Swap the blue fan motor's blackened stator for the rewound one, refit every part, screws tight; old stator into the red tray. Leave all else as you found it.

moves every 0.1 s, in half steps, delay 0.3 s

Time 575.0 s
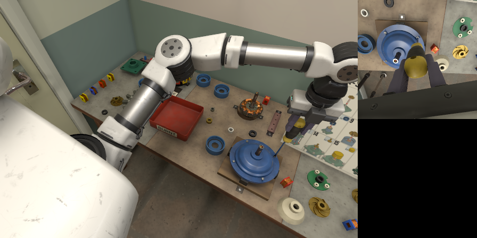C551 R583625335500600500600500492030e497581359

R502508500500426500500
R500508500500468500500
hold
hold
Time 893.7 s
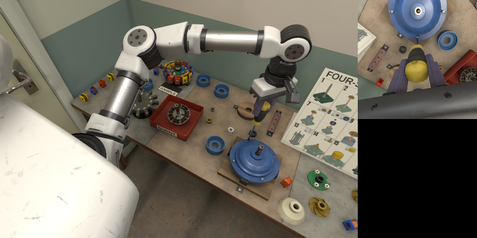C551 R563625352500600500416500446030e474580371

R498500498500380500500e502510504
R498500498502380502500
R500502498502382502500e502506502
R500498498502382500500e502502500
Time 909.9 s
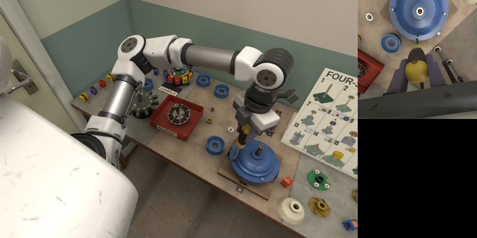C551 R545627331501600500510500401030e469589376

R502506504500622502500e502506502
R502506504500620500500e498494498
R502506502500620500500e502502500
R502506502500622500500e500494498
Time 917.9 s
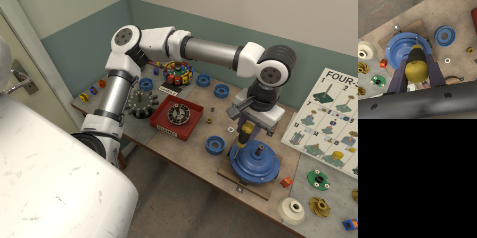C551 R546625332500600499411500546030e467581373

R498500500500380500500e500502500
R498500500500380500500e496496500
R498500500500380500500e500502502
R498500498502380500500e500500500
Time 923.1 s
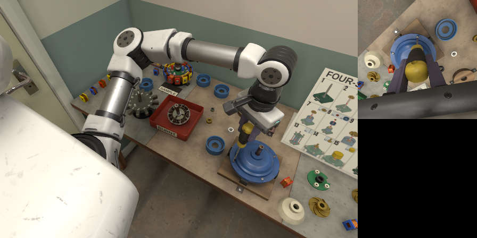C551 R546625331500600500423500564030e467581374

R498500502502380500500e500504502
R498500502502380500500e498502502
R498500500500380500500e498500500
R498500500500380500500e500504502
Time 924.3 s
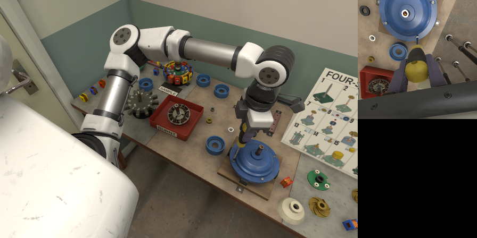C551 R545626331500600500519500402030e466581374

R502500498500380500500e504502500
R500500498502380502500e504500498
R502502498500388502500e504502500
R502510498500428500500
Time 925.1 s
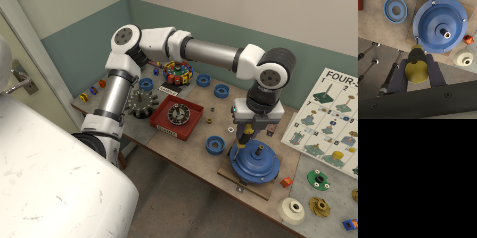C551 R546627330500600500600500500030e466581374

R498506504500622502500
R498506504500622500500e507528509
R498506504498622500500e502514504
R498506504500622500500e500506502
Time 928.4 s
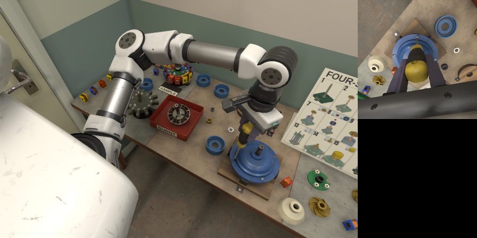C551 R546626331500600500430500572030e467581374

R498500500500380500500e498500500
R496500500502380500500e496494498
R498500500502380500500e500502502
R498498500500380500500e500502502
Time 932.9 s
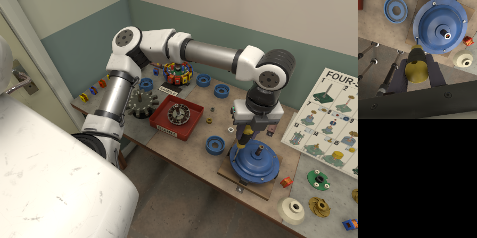C551 R546627331501600500600499502030e467583374

R498506500500508502500
R498506502500548502500
R498506502500594502500
R498508502500618502500
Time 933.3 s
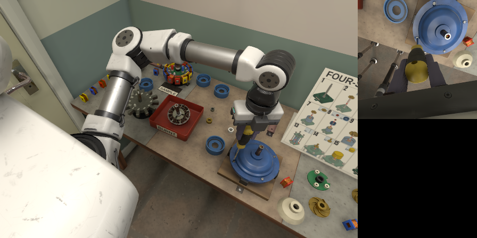C551 R546627330501600500600499501030e467583374

R498508502500622500500e505526508
R498508504498622500500e504520506
R498508504498622502500e498504502
R500508504500624502500e502508502
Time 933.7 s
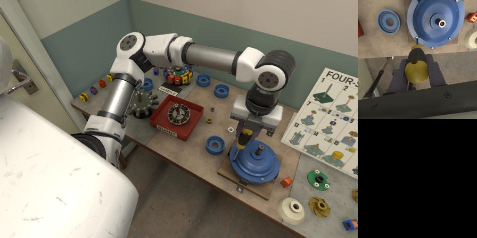C551 R546627330500600500581500442030e469589376

R500508504500624500500e498500500
R500508504500624500500e502510502
R500508504500622500500e498500500
R502508504500622500500e504504500
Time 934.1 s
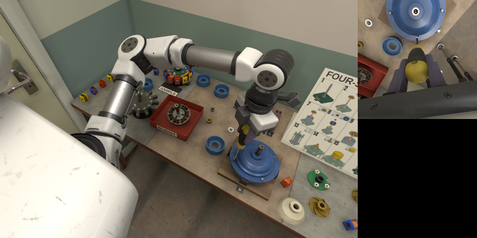C551 R545627331500600500498500400030e469590376

R502508502500624500500e498496500
R502508502500624500500e506508500
R502508502500622500500e502498498
R504508502500622500500e506508500
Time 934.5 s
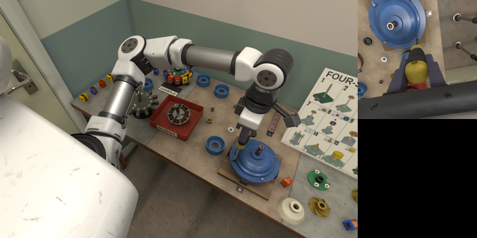C551 R546627332500600500422500437030e469590376

R504508500500624500500e504498498
R502508500500624500500e506506500
R502508498500624500500e498496500
R502508498500624500500e504506500
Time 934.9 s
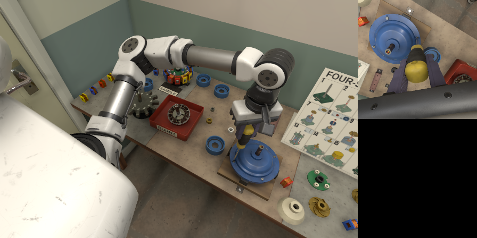C551 R546627332500600500400500507030e470590376

R502508498500624500500e500500500
R500508498498626500500e502508502
R500508498498618500500
R500508498500580500500
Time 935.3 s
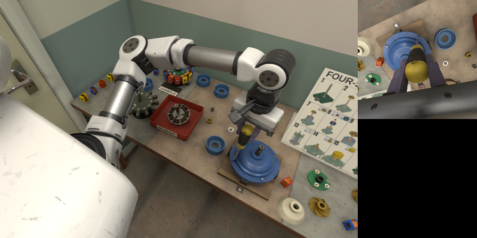C551 R546627331500600500440500580030e470590376

hold
hold
hold
R500498500500498500500
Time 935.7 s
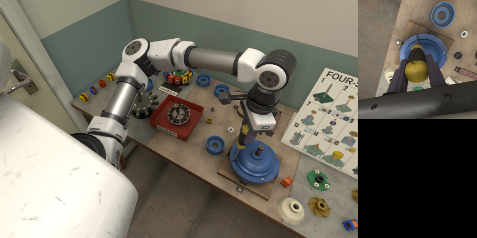C551 R546627331500600500499500600030e471593377

R500486500500490500500
R500468500500496500500
R494454504
R471458520498486502500
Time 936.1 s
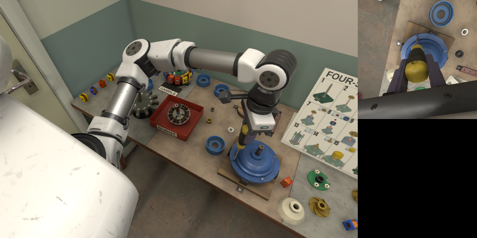C551 R546626331500600500497500600030e471592376

R441470540496460504500
R418484555496438504500
R410494560498426504500
R408498560498422506500
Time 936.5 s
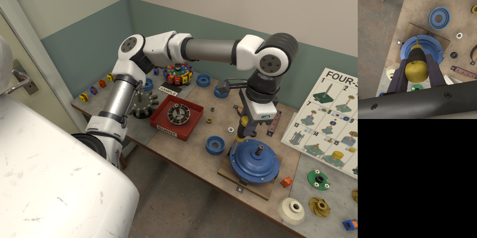C551 R538618336499600498479502598030e465588377

R408500560497422508500e384486492
R408500560497422508500e385486484
R408500562497422508500e387486476
R408498562497422508500
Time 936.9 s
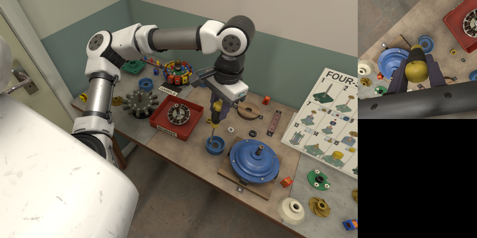C551 R522618348498600496435502576030e441586378

R408500562499422510500
R408500560499424510500
R408500560499424512500
R408498560499422512500e421480449
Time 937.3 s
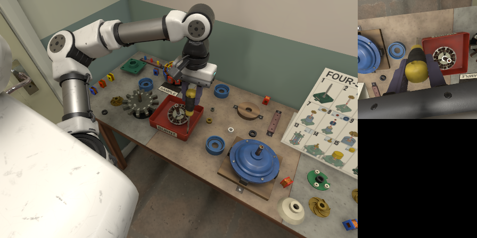C551 R500618362495600492403497522030e418584372

R408500560501422512500e429476445
R408500560503424512500e437478446
R408500562503424514500e449478449
R408500562501424514500e457488457
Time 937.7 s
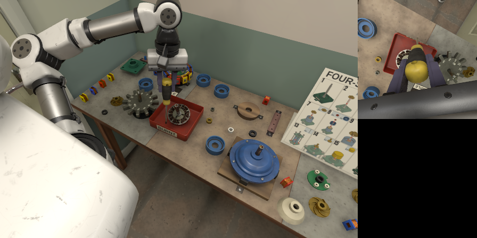C551 R481618375493599488406490467030e401581362

R408500560501424514500e464502470
R408500560503424516500e470506476
R408500560503424516500e475506480
R408500560505424516500e479510485
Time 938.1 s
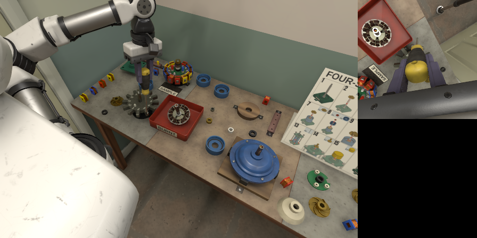C551 R462618388491598485439482423030e392579353

R408502560505424518500e485508489
R410502560505424518500e492506495
R408500560505424520500e498498496
R408500560505424520500e502500502
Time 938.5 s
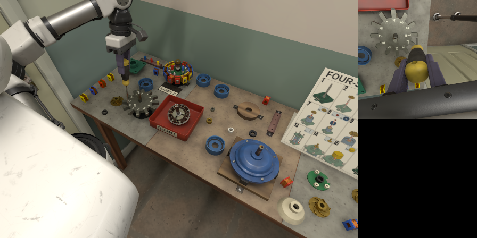C551 R443618401489598482491481402030e387581350

R408498560505424520500e507500509
R410500562507426520500
R410502560507426522500
R416512559507430522500
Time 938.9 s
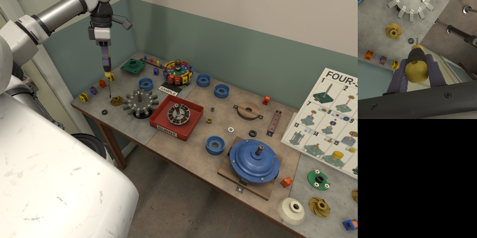C551 R424618414487597478547486413030e387581350

R424530551503438522500e528498526
R450562533497462520500
R479588513491484515500
R498594500489498509500
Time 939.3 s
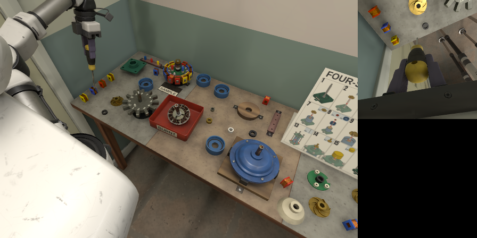C551 R407622425484595473583498445030e391581354

R502578498491500507500
R502554498494502504500
R502534500
R500524500
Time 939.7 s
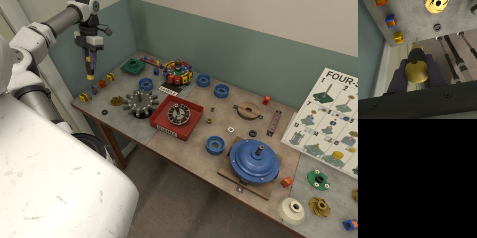C551 R406638426479592467585500448030e392588358

R500520500500500500500
hold
hold
R500500500
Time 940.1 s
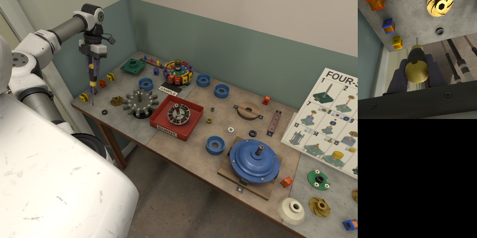C551 R406644426479591465585500447030e392591359

hold
R500500500500500500506
R502500504502500500500
R505502508504500498500
R511506517506500496500
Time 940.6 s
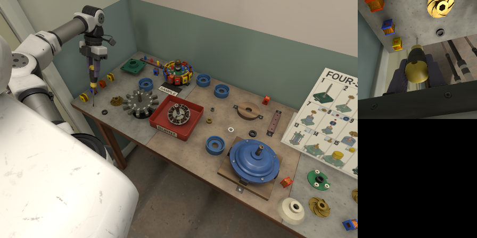C551 R406644426479591465585500447030e392591359

R515516523510500495500
R522528536515500491500
R527542546521500487500
R533556552525500484506
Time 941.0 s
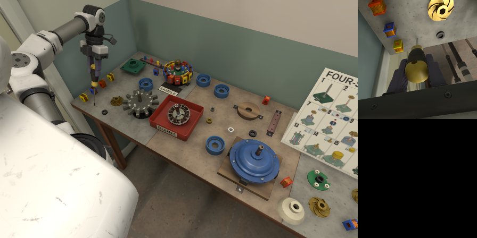C551 R408645428480593468585500447031e393591360

R532566554527500482500
R531570550529500482500
R527576546529500484500
R522578538525500486500
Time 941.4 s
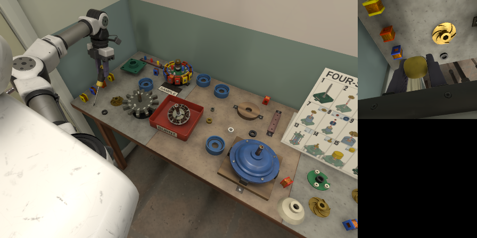C551 R414655438489598482585500447031e393597362

R518578529519500489500
R513566519
R509550513504500496500
R505536508
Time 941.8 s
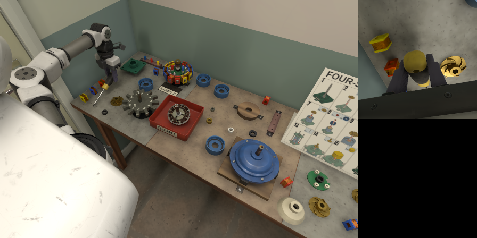C551 R418670446499600498585500447031e390606362

R504528506
R502518502
hold
hold
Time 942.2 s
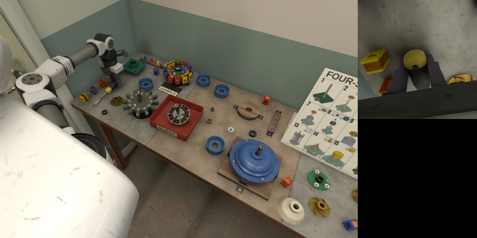C551 R420679448500600499585500447031e391611363

R500502500502500500513
hold
hold
hold
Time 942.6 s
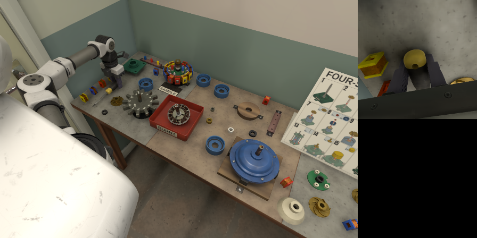C551 R420679448499600500585500447031e390611363

hold
hold
hold
hold
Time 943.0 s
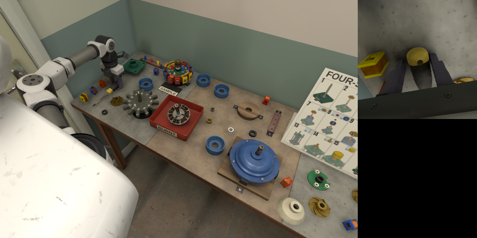C551 R420679448500600500585500447044e390611363

R502486500
R502466500
R500436500
R504414498498504500500
R525404490500514500500
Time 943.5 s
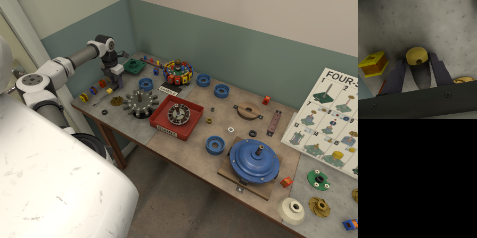C551 R420675448500600500585500447044e390610363

R550414477500528498500
R572442465500542500500
R589470458498552500500
R599490452498558500500
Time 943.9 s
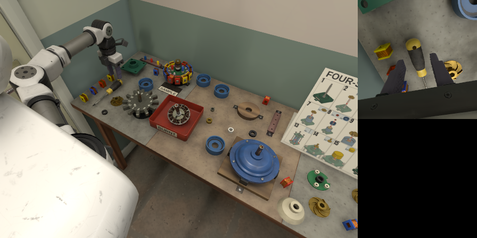C551 R425658446500600500579500439044e391601361

R603498451500560498500
R603500451500560498500
R601500451498558500500
R601500451498558500500
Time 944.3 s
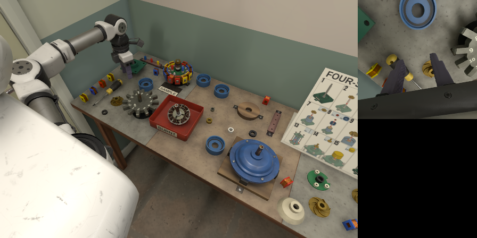C551 R445655436500600500549500413044e392598362

R603500451500558498500
R601500451500560498500
R601500453498560500500
R603500453498558500500
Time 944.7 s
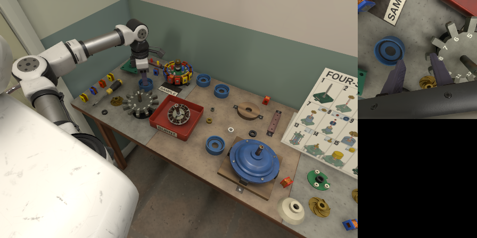C551 R466655425500600500509500400044e397597366

R603500451500558498500
R601500451500558498500
R601500451500558500500
R603500451498558500500
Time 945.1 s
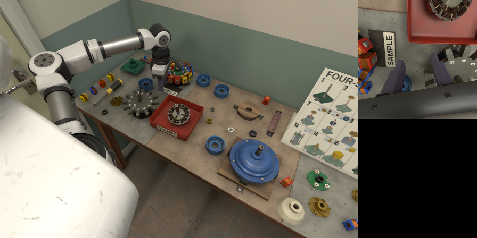C551 R490655413500600500461500408044e407598372

R603500451498560500500
R601500451500560498500
R601500451500558498500
R601500451500558500500
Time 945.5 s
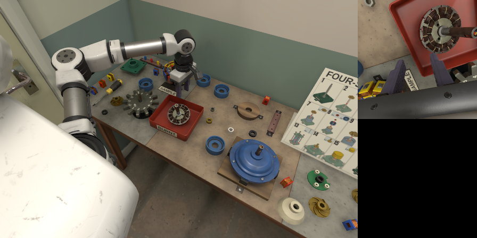C551 R508655404500600500430499428044e422599378

R601500451500558500500
R601500451500558500500
R601500451498558498500
R601500451498560498500
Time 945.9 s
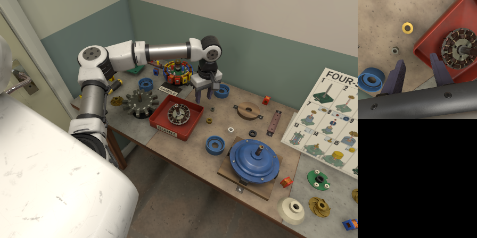C551 R529655393500600500407500464044e439600381

R601500453500560500500
R603500453502558500500
R601502451500558498500
R600512450500558498500
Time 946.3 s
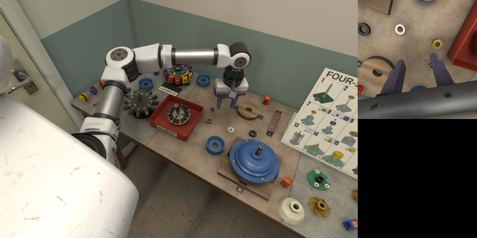C551 R550655383500600500400500506044e460601381

R591526454500554500500
R566554466500538500500
R537576482500522500500
R514570495500510498500
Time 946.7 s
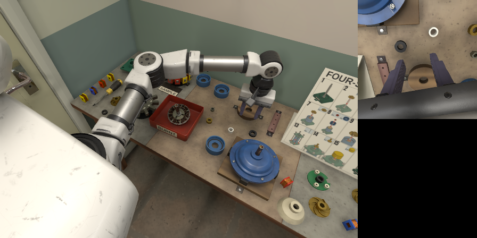C551 R573658372499600500413500549044e480604376

R504548498
R500522500
hold
R500500500
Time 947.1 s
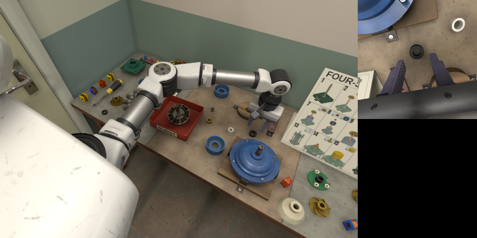C551 R576671370500600500416500555044e485611375

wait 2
R500508500
R500518500
R500528498
R500530498
